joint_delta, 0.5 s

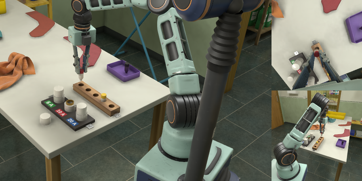R joints 43 42 44 80 -30 69 -151, 581 -151 113, 2 0 -100, -41 -91 -1, 21. Torso joints 275. Base. Camera -319 921 897, 43 -73 -53, -83 -55 8

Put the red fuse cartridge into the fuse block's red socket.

R514418580597521507389479 B500500500
